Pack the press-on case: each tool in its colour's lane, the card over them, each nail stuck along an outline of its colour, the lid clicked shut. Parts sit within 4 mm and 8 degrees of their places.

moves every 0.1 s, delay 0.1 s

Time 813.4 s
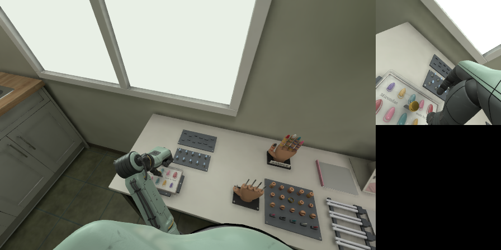C548 R472681349515599496541498591030t519522649i519591650m508553589r487548579e496668261 E541549

R520492498t500496500
R512495499
hold
R501500500
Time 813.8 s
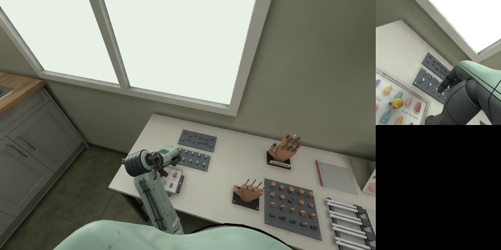C548 R479677347515599495541498591038t519517649i519595650m508553589r487548579e499668259 E541549

hold
hold
hold
hold
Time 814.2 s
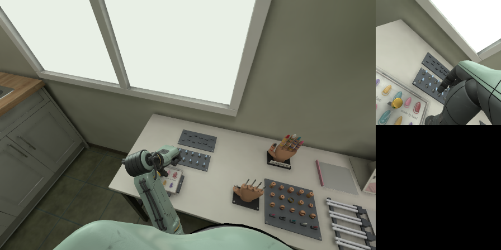C548 R479677347516599495541498591038t519517649i519595650m508553589r487548579e499668259 E541549

hold
hold
hold
hold
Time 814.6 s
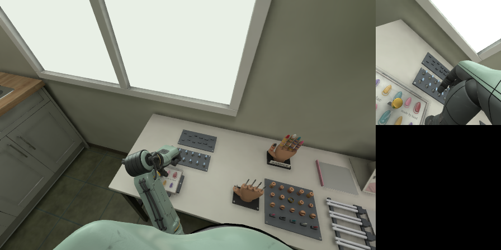C548 R479677347516599495541498591038t519517649i519595650m508553589r487548579e499668259 E541549

done
